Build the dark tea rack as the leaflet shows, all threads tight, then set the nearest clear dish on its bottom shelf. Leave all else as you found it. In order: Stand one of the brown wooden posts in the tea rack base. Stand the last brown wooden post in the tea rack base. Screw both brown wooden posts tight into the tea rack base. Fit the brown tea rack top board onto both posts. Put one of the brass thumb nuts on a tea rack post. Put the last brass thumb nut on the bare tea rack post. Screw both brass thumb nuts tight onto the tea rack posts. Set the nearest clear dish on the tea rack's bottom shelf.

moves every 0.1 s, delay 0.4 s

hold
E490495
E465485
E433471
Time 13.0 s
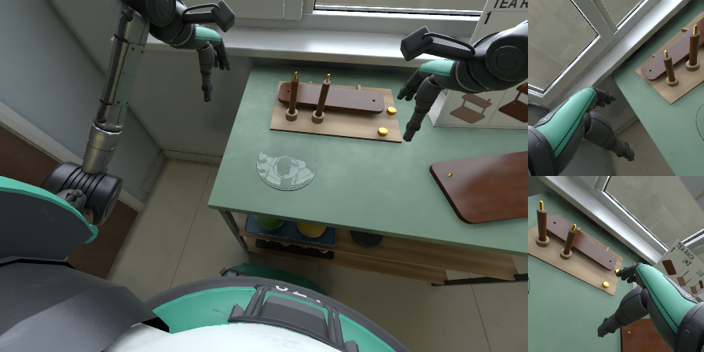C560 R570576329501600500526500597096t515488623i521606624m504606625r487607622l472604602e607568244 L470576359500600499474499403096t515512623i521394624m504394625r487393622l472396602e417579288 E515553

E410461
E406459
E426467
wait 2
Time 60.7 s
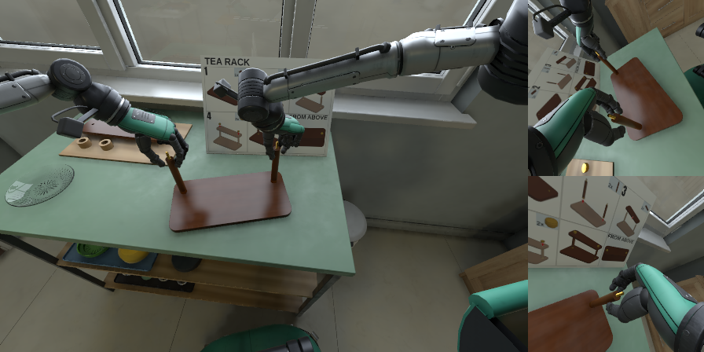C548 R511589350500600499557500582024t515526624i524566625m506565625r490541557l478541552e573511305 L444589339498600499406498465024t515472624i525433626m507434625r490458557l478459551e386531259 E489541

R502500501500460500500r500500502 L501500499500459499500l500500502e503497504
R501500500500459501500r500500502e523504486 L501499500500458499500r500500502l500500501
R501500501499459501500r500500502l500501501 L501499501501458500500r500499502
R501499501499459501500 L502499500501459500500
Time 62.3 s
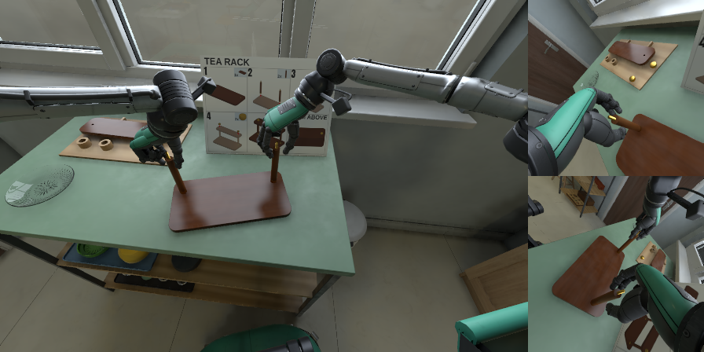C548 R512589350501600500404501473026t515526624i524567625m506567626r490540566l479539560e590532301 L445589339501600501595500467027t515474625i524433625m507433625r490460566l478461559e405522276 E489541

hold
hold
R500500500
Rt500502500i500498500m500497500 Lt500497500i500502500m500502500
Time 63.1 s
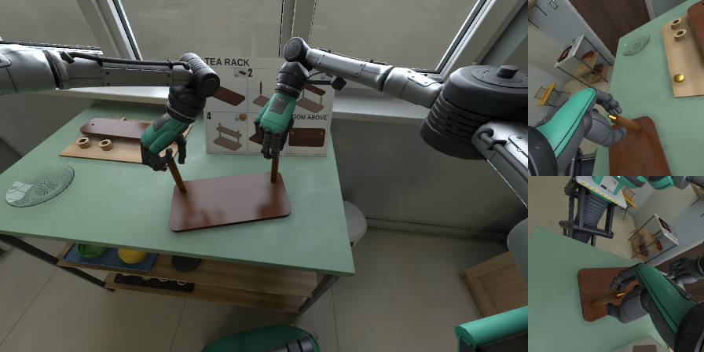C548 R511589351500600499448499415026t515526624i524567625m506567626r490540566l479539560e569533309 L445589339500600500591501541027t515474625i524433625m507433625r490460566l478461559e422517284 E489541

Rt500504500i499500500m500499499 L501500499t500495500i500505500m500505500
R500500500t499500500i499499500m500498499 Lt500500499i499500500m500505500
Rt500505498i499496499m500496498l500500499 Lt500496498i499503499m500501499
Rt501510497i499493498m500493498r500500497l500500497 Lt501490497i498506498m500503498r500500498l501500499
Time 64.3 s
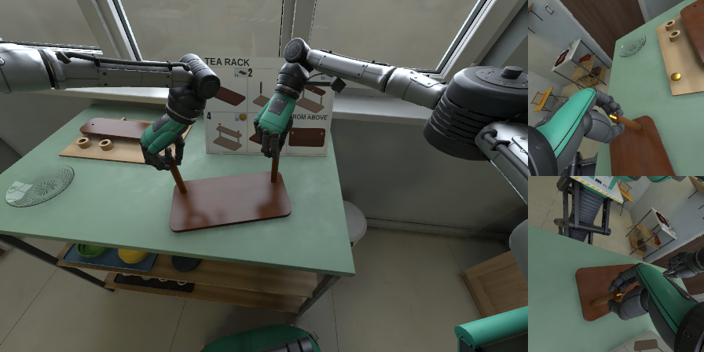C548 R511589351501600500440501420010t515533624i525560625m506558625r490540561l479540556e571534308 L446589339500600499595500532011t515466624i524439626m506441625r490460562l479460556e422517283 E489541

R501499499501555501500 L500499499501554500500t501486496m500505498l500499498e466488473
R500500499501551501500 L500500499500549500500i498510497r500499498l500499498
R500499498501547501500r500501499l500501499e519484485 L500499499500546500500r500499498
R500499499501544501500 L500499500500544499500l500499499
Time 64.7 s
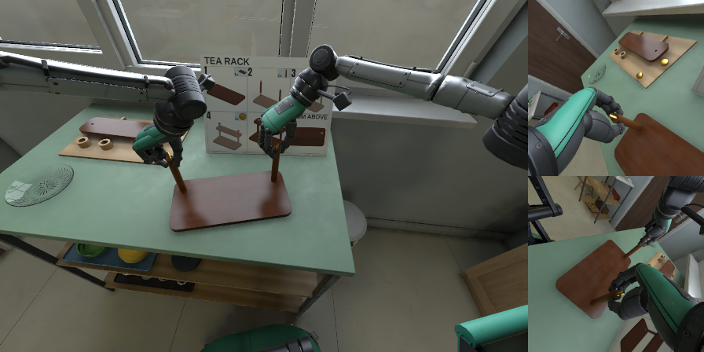C548 R511589351502600501403502477010t514533624i525560625m506558625r490541558l479540553e588533302 L445589339500600499593500463011t515466624i524439626m506442625r490460559l479460554e412510277 E489541

R500500498501542501500 L500499500501542499500
R499500499501543501500t504514496r499502499l500501499 L500499500501543499500t501489496i499509497m500504498r499498499e472513473
R499500499501545501500 L500499500500545500500t501490497m500503499
R498499499501546500500 L499500500500545500500t501489496m500504498
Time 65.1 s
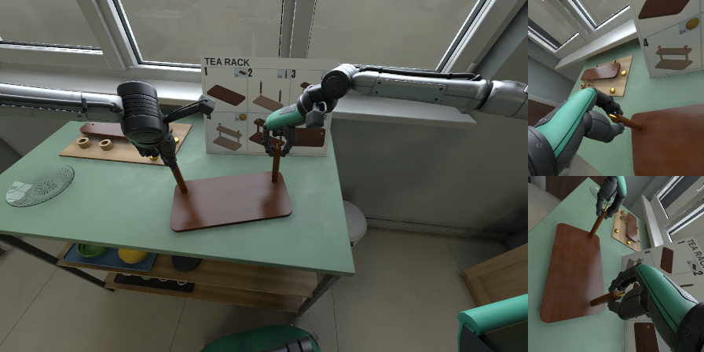C548 R512589350502600500408502538010t514533624i524560625m506558625r490541557l479540552e600528294 L445589338499600499555500416010t515465624i524438626m506441625r490459557l478459552e398508267 E489541

R498499499501543500500 L499500501500543500500t501487496
R498499500501540500500 L499499501501540500500t502486495i498509497m500505498
R498499500501539500500 L499499501501538500500e493526498
R498499500500540499500 L499499501501539500500e494536502
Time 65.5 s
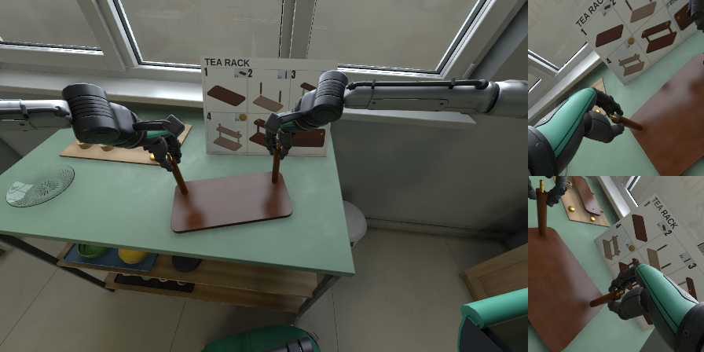C548 R512590350501600500446501584010t514533624i524559625m506558625r490543556l478542551e600524294 L445589338500600499496499400011t514466624i524439626m506441625r490457556l478458551e388512256 E489541

R498499499500541499500 L499499501500541499500e499541508
R498499499500544500500 L499499501500544500500e507537516
R499500499500550500500e457502516 L500500500500550500500
R500500500500555499500e450502515 L501499500500556500500
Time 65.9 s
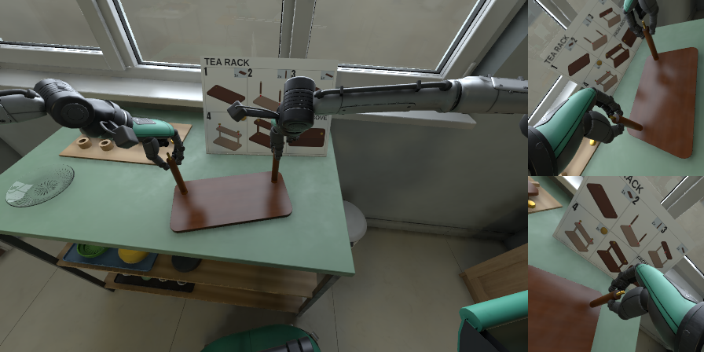C548 R512589350500600500508500600010t514533624i524560625m506558625r490543556l478542551e591524300 L445589339499600499438499422010t514466624i524440625m506442625r490457556l478458551e384517253 E489541

R500500500500558499500e447491511 L501499501500559500500
R500500499500556499500e450483506 L501500501500556500500
R500499499500545499500e461481501 L501499501500545500500
R500499500500532499500t504514495e473487499 L501499500500532501500
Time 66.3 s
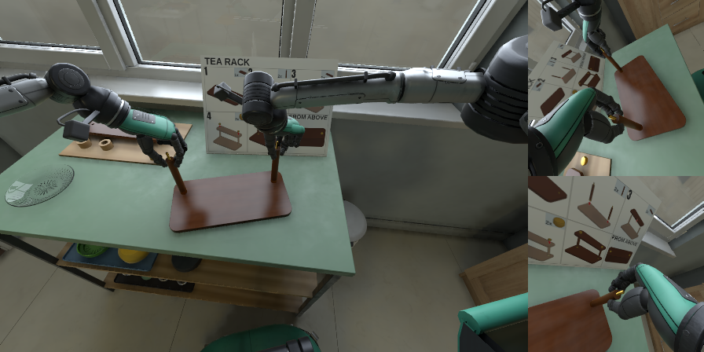C548 R511589350500600500567500574010t515533624i525560625m506558625r490543556l478542551e577525307 L445589339500600499403500476010t515466624i524439626m506442625r490457556l478458551e386532259 E489541

R501499500500517500500 L500499500500517502500
hold
Lt501489497i499508498m500502499
Rt503512497i498494498m500496499 Lt501490498i499507498
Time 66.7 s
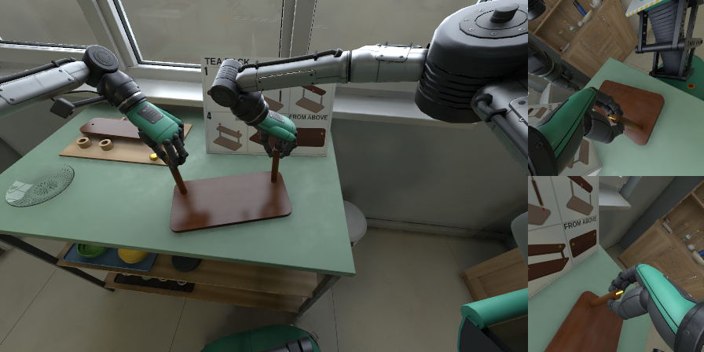C548 R511590350501600501599499514010t515533624i525560625m506558625r490543556l478542551e558520309 L445589339502600500410502544010t515466624i524439626m506442625r490457556l478458551e401535274 E489541

Rt503510497m500497499
Ri498495498 Lt501491498i498507498
R500499500t501505499i500498499m500499499 Lt500496499i499503499m500501500
R500498501500500501500t500501500i501500500m500500499e498494499 L499500499t500500499i501500500m500500499
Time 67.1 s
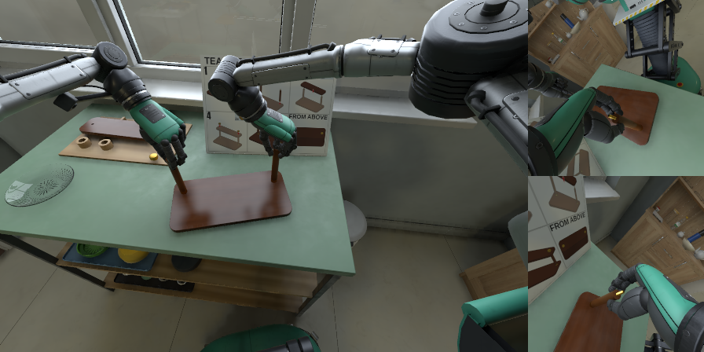C548 R511589350501600500600499504010t516533624i525560625m506557625r490543556l478542551e555518309 L445589339500600499415501552011t515466624i524439626m506441625r490457556l478458551e405534277 E489541

R500498501500492501500t500499500i501501500m500501500e501486497 L499500499500492500500t500501500i500499500m500499500
R500498501500480500500t500499500i500502500m500502500 L499500499500481500500t500502500i500498500m500498500
R500499499500465500500t500499499i500503500m500503500 L499500499500465500500t500502500i499498500m500498500
R500499499500452500500t500497499i500504500m500504500 L499499499501452500500t500504500i500496500m500496500
R501499499500444500500t500495500i500505500m500508500r500498504l501498504 L500498499501443500500t501506500i500495500m500493500r500502504l501502502e459494458
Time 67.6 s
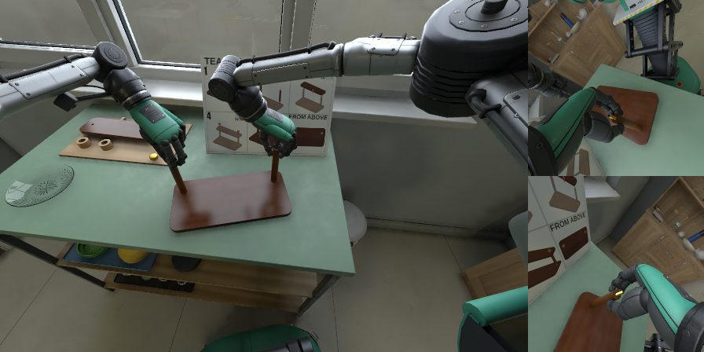C548 R511589350500600500600500505013t516531625i525561625m506558625r490543556l478542551e555518309 L445589339500600499414500552013t514467625i525438626m506440625r490457556l478458551e405535277 E489541

R501499499500442499500t500496500i499504500l500499503 L501498498501441499500i500497499r500501504l501502503
R501499499500446499500i499502500r500498507l501498506 L502498498501445498500i499499499m500497500r500502507l501502506e474485465
R501499500500452500500r500500504 L502499499501451498500
R501500501500456500500t499500500r500500504l500500503e539500485 L501498500501455499500r500500504
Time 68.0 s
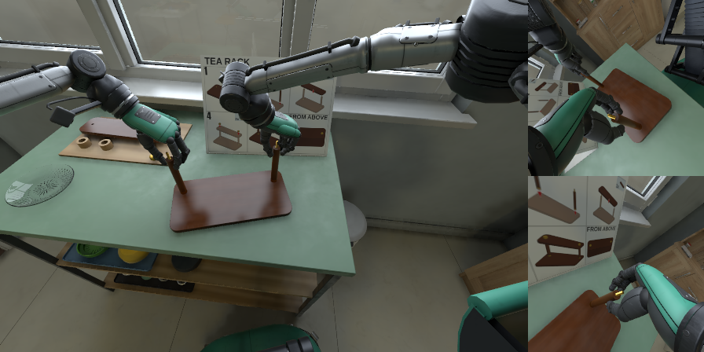C548 R511589350500600500583500556019t516529624i525564625m506562625r490543556l478542551e562512307 L445589339499600499400499502019t514470625i525435626m506437625r490457556l478458551e394535268 E489541

R501501501500457500500l500500502 L501500499501457499500r500500502l500500502
R501500500500458501500r500500502e535504483 L501499499501458500500r500500502l500500502
R501500500500459501500r500500502 L502500499500459500500
R502499501500459501500l501500501 L502499500500459500500r500500502
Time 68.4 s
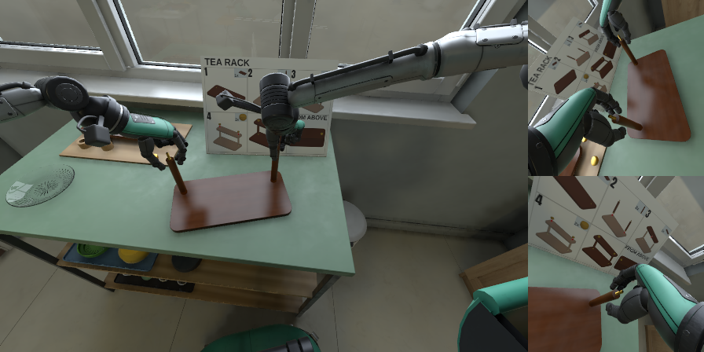C548 R511589350501600499524500597026t516526624i524567625m506568625r490541563l479539557e579510303 L445590339499600499425499433026t515474625i524433625m506432625r490460563l479461557e383530255 E489541

R502499501500458500500r500499501e519504488 L501499501501458500500
R501500501500459500500 L501499500501458500500
R500500502500462501500 L501499500500461500500
R500499503499464501500 L501500500499463500500
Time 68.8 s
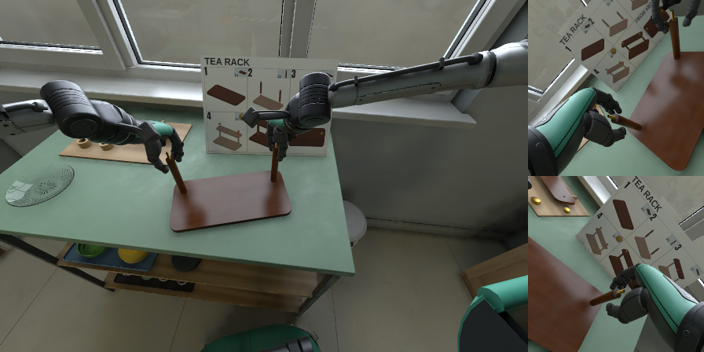C548 R511589350501600500466500594026t515526624i524567625m506568625r490541565l478539558e592511296 L445589339500600499475499403027t515474625i524433625m506432625r490459565l478461559e382525252 E489541

R500500502499463501500e506538504 L501501500499462500500
R499500501499459501500e501547508 L501500500499458501500
R501501501499455501500e491544512 L501500501499455501500
R500499501499450501500 L501499501499450500500
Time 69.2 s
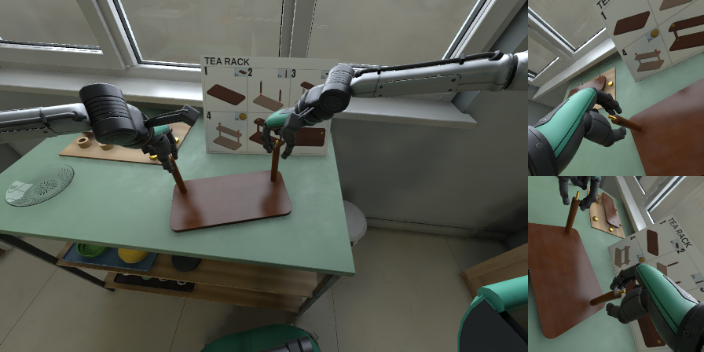C548 R511589350501600500421500561026t515526624i524567625m506568625r490540566l479539559e598513293 L445589339501600500530500405027t515474625i524433625m506432625r490459566l479461559e387524259 E489541

R499502500499445500500 L501502499499445500500e540505531
R498500500500442500500 L501501499498442500500e545492529
R498500500500441500500 L501501499498442500500e547482525
R499500499500449500500 L501499500499449500500e541482518
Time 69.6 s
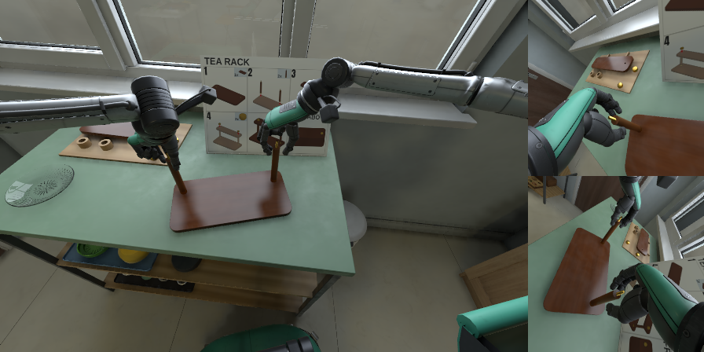C548 R511589351500600500400500507026t515526624i524567625m506568625r490540566l479539559e597528296 L445589339501600500578500438027t515474625i524433625m506432625r490459566l479461559e396524270 E489541

R498499499500461499500 L501498500499461501500e533486512
R499499499500477499500 L500498499499476500500
R500500500500490499500
hold
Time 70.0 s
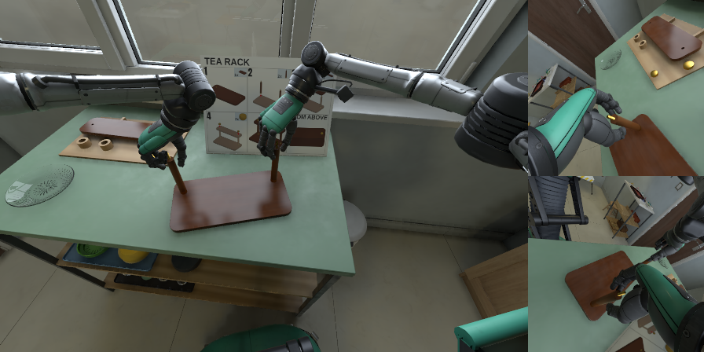C548 R511589351499600500426499433026t515526624i524567625m506568625r490540566l479539559e581534305 L445590339500600500599500513027t515474625i524433625m506432625r490459566l479461559e413522280 E489541

R500499500
R500499500500500499500
hold
Rt500503500i500496500m500496500 Lt500495500i500503500m500503500
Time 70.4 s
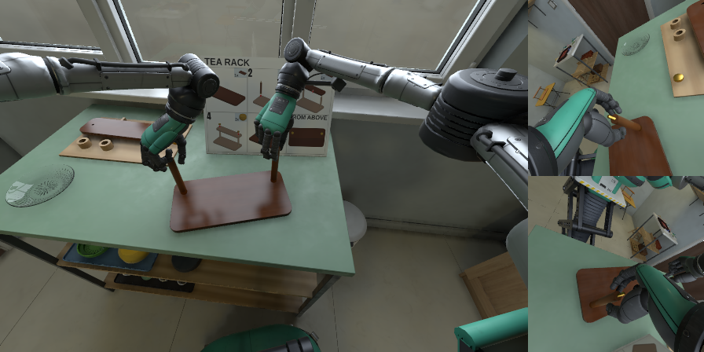C548 R511589351499600500447499415026t515526624i524567625m506568625r490540566l479539559e570534309 L445589339500600500591500541027t515474625i524433625m506432625r490459566l479461559e421519284 E489541

R500500500t500504500i500495500m500495500 Lt500494500i500504500m500504500e503494500
R500500501501500499500t500504500i500495500m500495500 L501499500m500504500
Rt500504500i500495500m500495500 Lt500495499i500504500m500504500e505491500
R500500501t500503500i500495500m500495500 L501500499t500495500i500504500m500504500
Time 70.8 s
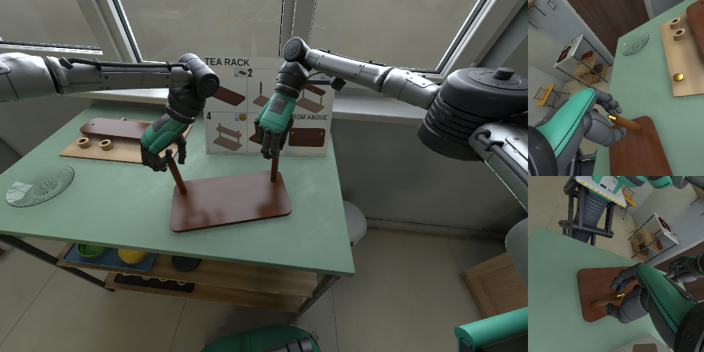C548 R511589351500600500448499415026t515526624i524567625m506568625r490540566l479539559e569534309 L445589339500600500592500540027t515474625i524433625m506432625r490459566l479461559e421520284 E489541

Rt500503500i500497500m500495500 Li500504500m500504500
Rt500504501i500501500m500500499 Lt500501500i500499500m500505500
Rt500503499i499497499m500498499 Lt500496498i499502499m500501499r500500499
Rt501508497i499494498m500495497r500500498l500500499 Lt501490496i499504498m500503498r500500497l500500498
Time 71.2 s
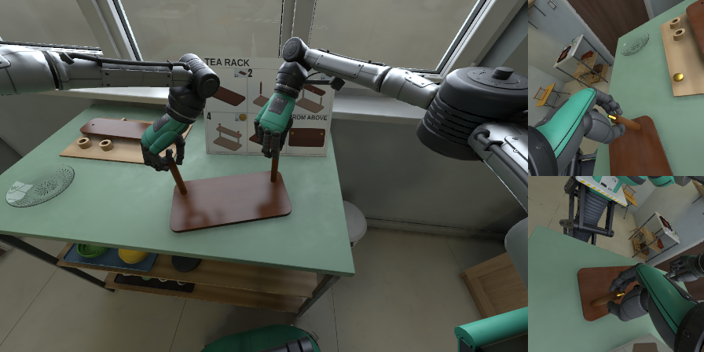C548 R511589352501600500448501415015t515531624i524561626m506562626r490540566l479539559e568534309 L445589339500600500592500540015t515467624i524437625m506437625r490459566l479461559e422517284 E489541

Rt501508497i499493498m499493498r500500497l500500497 Lt501489497i499505499l501500497
R500500499500504500500t501509497i499493498 L500499500500503500500r500500497
R501499499500514500500r500500497 L500499499500513500500r500500497l501499497
R501499500500527500500t501510497m500495498r500500497l501501498 L500499499500527500500t500491497
R502500500500542500500t502511497l501501498 L500499499501542500500r500500497l500500498
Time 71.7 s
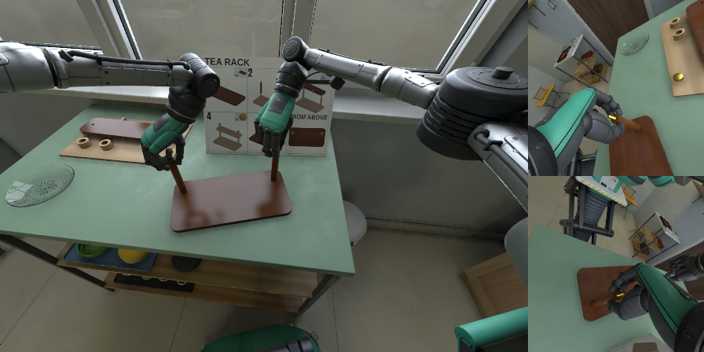C548 R511589352501600500448501415012t515533624i524560625m507560625r490540565l479539559e568534309 L446589339500600499592500540012t516466624i523438625m506439625r490459564l478461558e423517284 E489541

R502500499501553501500t502512497i499493498m500494498r500500497l501501498e553496480 L500499499501553500500i499505498r500499497l500500498
R502499499501558501500t502513496m500493497l500500498 L500499499501558501500t500490497i499506498m500504498l500500498
R502499499501557501500i498492498r500501497l500500498 L500499499500557501500t500488496m500505498r500499497l500499498
R502500499501553501500l500500498e535487478 L499499499500552500500t500487496i499507498l500499498e464492473
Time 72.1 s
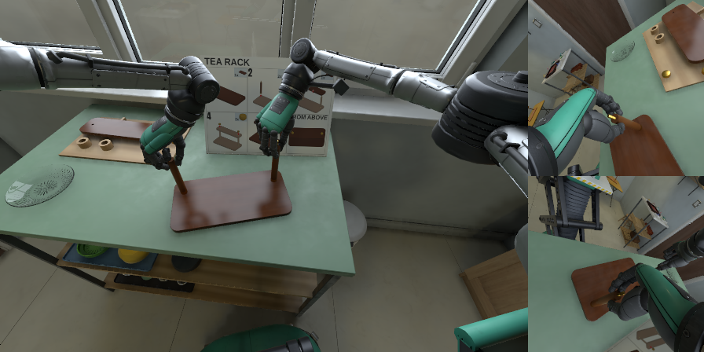C548 R511589352501600500428501431011t514533624i524559625m506559625r490540561l479540555e574534308 L446589339500600499599500516012t516466624i523438626m506439625r490459561l479460555e420515282 E489541

R501500499501548501500t503512496i498492497r500501498l500501498 L499499500500547500500r500499498
R501499499501545501500 L499499500501544500500l500499499
R501500498501543501500 L499499500501543500500r500499499e471501472
R500500498501542501500t503513496r500501499 L499498500501542499500
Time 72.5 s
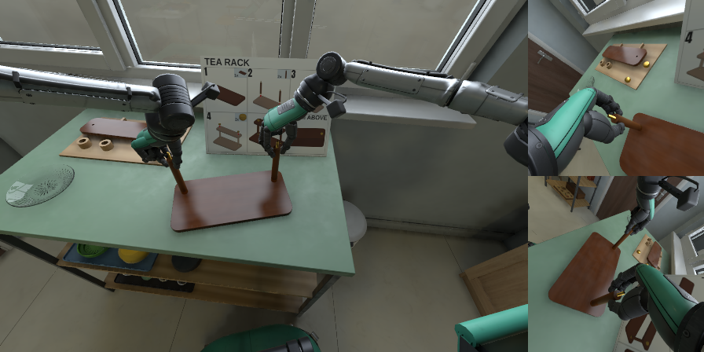C548 R511589351502600500400502493010t514533624i525559626m506559625r490540559l479540553e593532299 L446590339500600499586500449012t516466624i523438625m506440625r490459558l479460553e407510274 E489541

R500500498500543500500 L499499500500542499500
R500499499500545500500 L498499500500544500500
R499499500501545500500 L498499501500544500500e487505484
R499499500501541500500 L498499501500541499500
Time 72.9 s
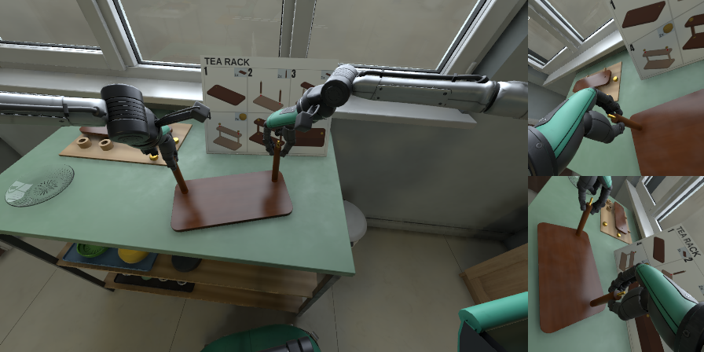C548 R512589351501600500420501560010t514533624i525558625m506559625r490541557l478541551e601526293 L446589339499600499531500405011t516465624i524438625m506440625r490458556l478458551e395509263 E489541

R499499500501538500500 L499499502500537499500e491516494
R499499499501537499500 L499499502501536499500t499488496e491531498
R499499499500539499500 L498499502500538499500e493540502
R499500499500541499500 L498499501500541499500e499542508
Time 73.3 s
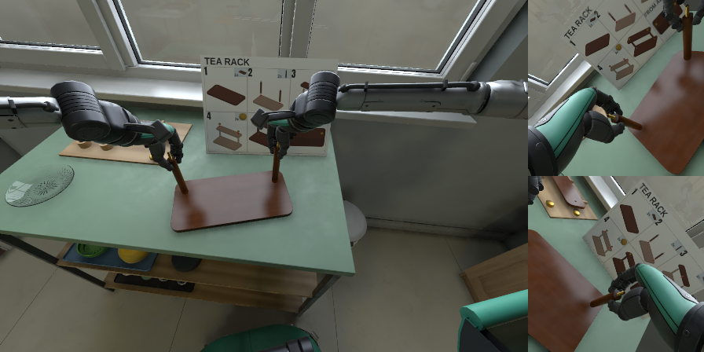C548 R512589350500600500470500595010t514533624i525558625m506559625r490542556l478541551e598525295 L445590338499600499471499404011t516465624i524438625m506440625r490458556l478458551e387511255 E489541

R499500499500544500500 L498498501500544500500e506537514
R499500499500550500500 L499499501500550500500
R500500499500556499500e452504515 L500499501500555500500
R500500499499558499500e448490511 L501499501500558500500
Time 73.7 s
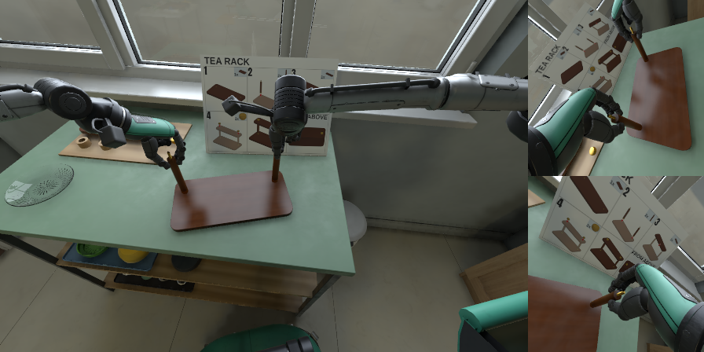C548 R512589350500600500522500597010t514533624i525558625m506559625r490542556l478541551e588524302 L445589339499600499426499432011t516465624i524438625m506440625r490458556l478458551e384522254 E489541

R500500499499555499500t504513496r499501499e450480506 L501499501500556500500
R500499499500545500500e461482502 L501499501500546500500
R500499499500532500500e474489500 L501499500500532501500
R501499499500516500500 L501499500500516501500
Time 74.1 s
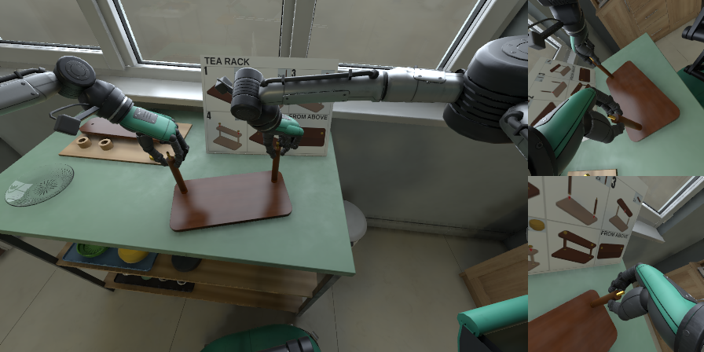C548 R511589350500600501581500559010t514533624i525558625m506559625r490542556l478541551e572526308 L445589339500600500400500497011t516465624i524438625m506439625r490458556l478458551e389533263 E489541

L501499500499506501500
L500499500t498492497i499506498m500504498
R500499500500500500500 L500499499500500501500t498493498m500503499
hold
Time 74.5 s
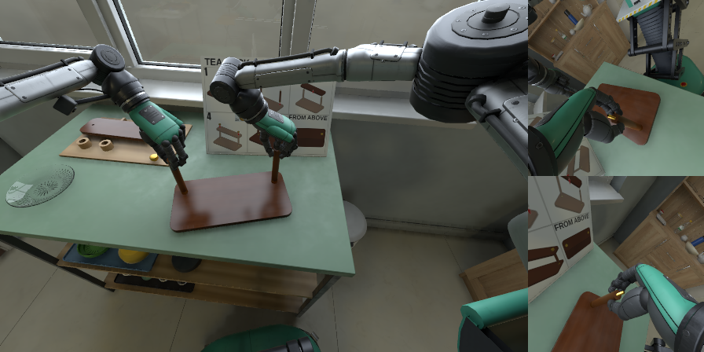C548 R511590350500600500600500506010t515533624i525558625m506559625r489543556l478541551e557519309 L445590340501600500414501551011t515465624i524438625m506440625r490458556l478458551e404535276 E489541

Lt500492498i500505499
hold
hold
L499499500
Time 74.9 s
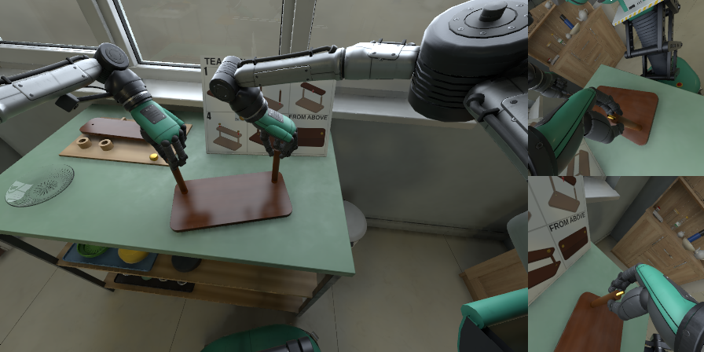C548 R512589350501600500600499504010t515533624i525558625m506559625r489543556l478541551e556519309 L445590340500600499415501553012t514466624i523439625m506439625r490458556l478458551e405535277 E489541

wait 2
R500498500t503512497m500495498e499495499 L500499499t501493498
R500498500500498500500t501506499i499497499m500498499e498490498 L500499499500498500500t500497499i499502499m500502499
R500498499500489500500t500499500i500501500m500501500e501485497 L500498499500489500500t500501500i500499500m500499500
R500498499500477500500 L500498499500477500500
R500498499500461499500t500498500i500501500m500502500 L500499499500461500500t500501500i500498500m500498500
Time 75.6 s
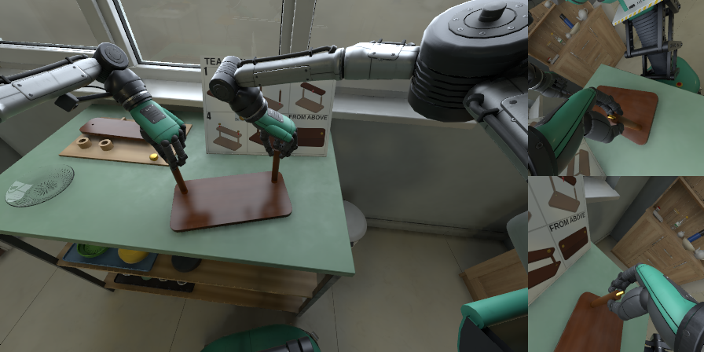C548 R512589350501600500600499504010t515533624i525558625m506559625r489543556l478541551e556519309 L445589340500600499415500553012t514465624i524438626m506439625r490458556l478458551e405535277 E489541

R501499499500449499500t500498500i500502500m500502500 L500500499501449500500t500502500i500498500m500498500e459497462
R501499500500443499500t500496500i500504500m500504500 L500499498501442500500t500504500i500496500m500496500
R501499500500443500500t500495500i499507500m500506500r500500503l500500503 L500498498501442499500t501506500i500496500m500496500r500501502l501502502
R501499500500447500500t500497500i499505500r500499503l500499503 L501499498501447498500r500502506l501503503e476484467
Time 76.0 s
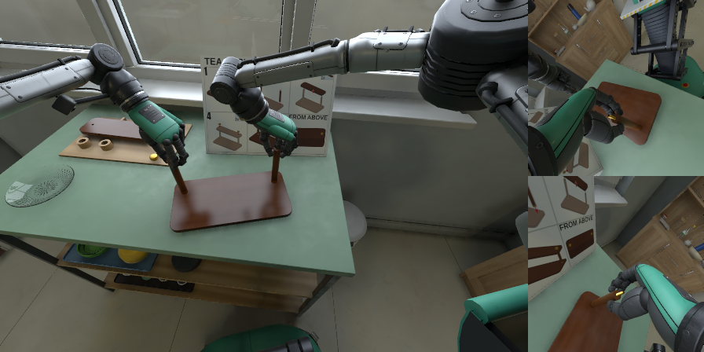C548 R511589350500600500598500520014t515531624i525560626m506560625r489543556l478541551e557515308 L445589339500600499408500539014t514467624i525437626m506438625r490458556l478458551e401535274 E489541

R501499500500451500500r501498507l501498506 L502500499501451499500i499499500r500500505l500501504
R501500500500455500500r500499503l501499504 L502499499501455499500r500501503l500501503
R501500500500457500500r500500502l500500503e537503483 L501499499500457499500r500500502l500500502
R502500501500458500500r500500502l500500502 L501500499500458500500r500500502l500500502e500494499
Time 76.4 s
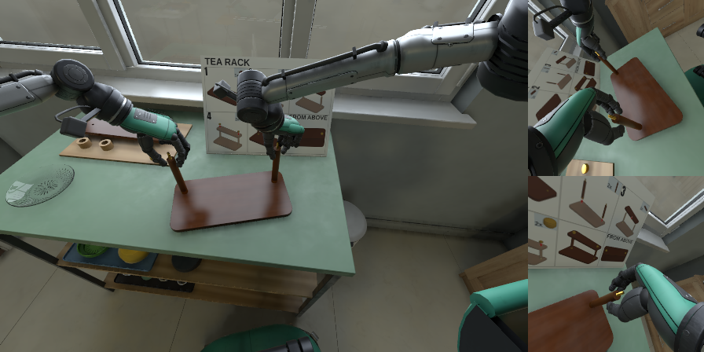C548 R512589350501600500558499581021t515528624i525564626m506564625r489543556l478541551e572510305 L445589339499600499406498466022t514471624i524433626m506434625r490458557l478459551e387533259 E489541

R502499501500459500500 L501500500500458500500r500500502
R502500501499459500500r500500502 L501499500501458500500r500500502l500500502
R501500501499459500500r500500502l501500501 L501499500501458500500r500500502
R501500502499460501500r500500502 L501500500500459500500r500500502l501500502e515497522
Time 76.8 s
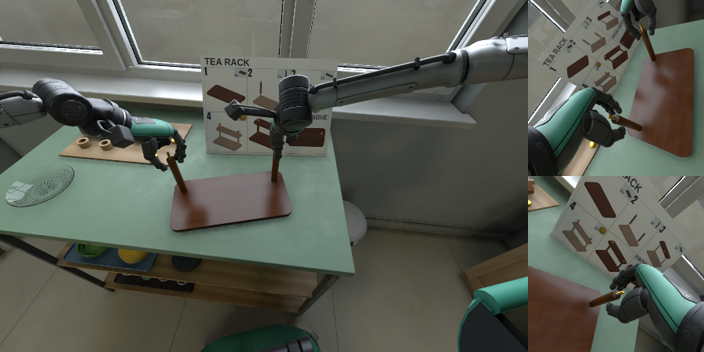C548 R511589350501600500504500600026t515526624i524567626m506567625r490541562l478540557e588511299 L445589339500600499440499420026t515473624i524432626m506433625r490459562l478461555e382526252 E489541

R500500502499462501500 L501501501500461500500
R500500502499464501500r500499501l500499501 L501501501499463501500r500501501
R500499502499462500500e503537505 L501500500499461501500l500500501e525497528
R500500501499457500500e496546510 L501500499499457500500
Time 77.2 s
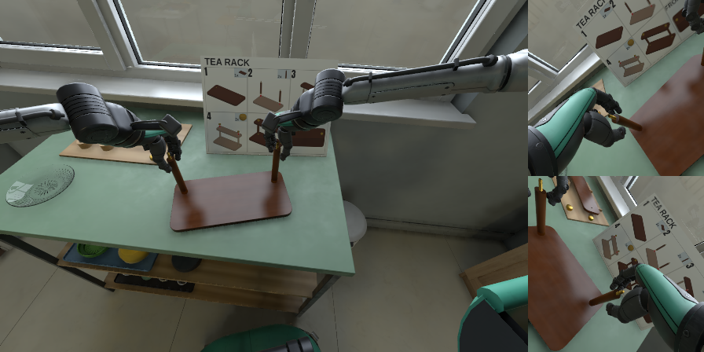C548 R512589350502600500441501581026t515526624i524567626m506567625r490541564l478540559e597513294 L445589339500600500502500400026t515473624i524432626m506433625r490459564l478461558e384525256 E489541

R501501501499453501500 L501500500499453500500
R499501501499448501500 L501501500499448500500
R499500501500444500500 L500501500498443500500e541501530
R498500500499442500500 L500502499498441500500e545488527
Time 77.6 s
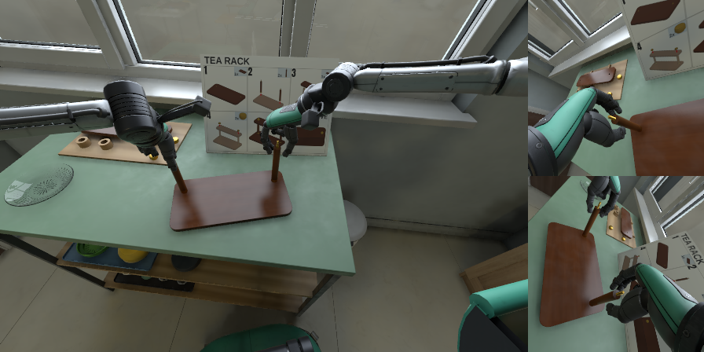C548 R512588350502600501408501540026t515526624i524567626m506567625r490540566l479539560e599521294 L446589339500600500553500415026t515473624i524432626m506433625r490460566l479461559e392524265 E489541

R498499500499444500500 L501500499498444500500e546479522
R498499500500453499500 L501498499499454500500e538481515
R499499499500466499500 L501498499499466500500e528489510
R500500499500482498500 L500500499499482500500
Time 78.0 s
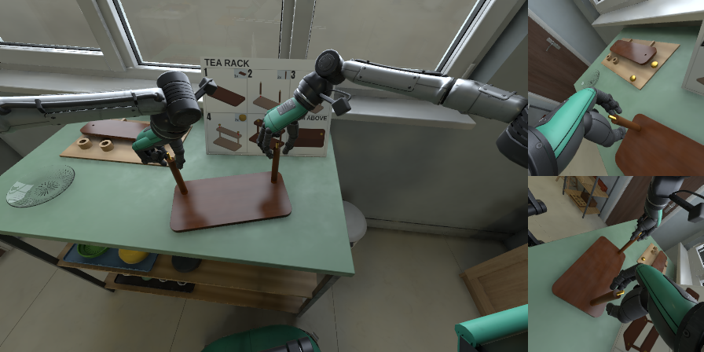C548 R512589351501600501405501470026t515526624i524567626m506567625r490540566l478539560e589533301 L446590339501600501596499470026t515473624i524432626m506433625r490460566l479461560e406526277 E489541

hold
hold
L501499499
Rt500503500i500496500m500496500 Lt500497500i500504500m500503500
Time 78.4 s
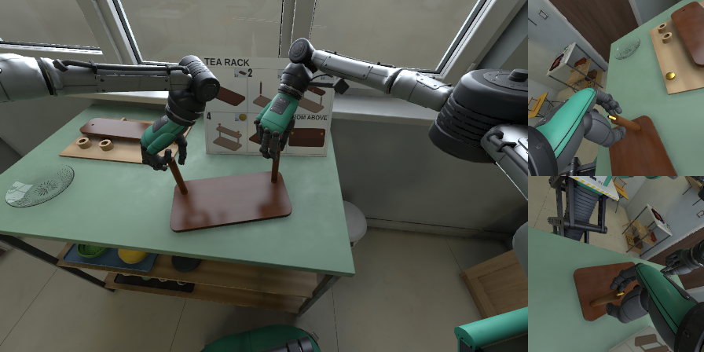C548 R511589351499600500443499418026t515526624i524567626m506567625r490540566l478539560e571534308 L446589339500600500594500535026t515473624i524432626m506433625r490460566l479461560e420519283 E489541

Rt500505500i500494500m500495500 Lt500496500i500506500m500505500
R500500501i500494500m500495500 L500500500t500496500i500506500m500505500
R499500501t500504500i500494500m500494500 Lt500496500i500506500m500505500
Rt500504500i500499500m500495500 L500500500t500497500i500506500m500505500
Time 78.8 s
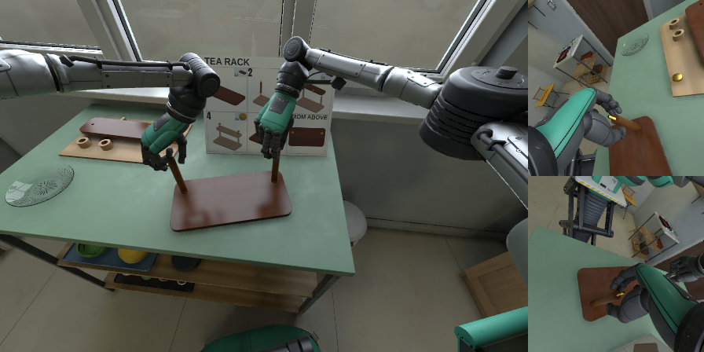C548 R512589351501600500447500415026t515526624i524567626m506567625r490540566l478539560e569534309 L446589339500600500592500540026t515473624i524432626m506433625r490460566l479461560e422519284 E489541

Rt500504500m500494499 Lt500497500i500501499m500505500
Rt500501500i499496499m500499499 Lt500501500m500503500
Rt501506498i499493498m500497498r500500499l500501499 Lt500495498i499506498m500502498r500500499l500500499
Rt501510497i499491498m500495498r500500497l501500497 Lt501490497i499509498m500504497r500500497l500500497
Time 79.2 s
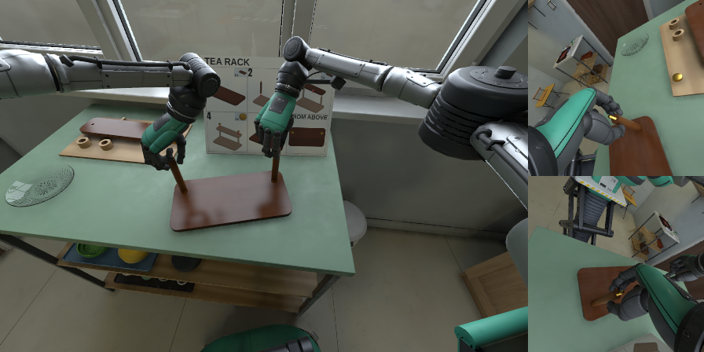C548 R511589351501600500447500415015t515531624i524562626m506561626r490540566l478539560e569534309 L446589339500600500592500540016t515469624i524438626m506438625r490460566l479461560e422519284 E489541

Ri499493498l501501497 Ll501500497
R500500500500503500500t501510497i499493498r500500497 L500500500500502500500i499507498r500500497
R501500500500512500500t501511497r500500497l501501497e514497496 L501499500500512500500m500503499r500500497l501499498
R501500500501525501500 L501499500500525500500l501500498e490489494
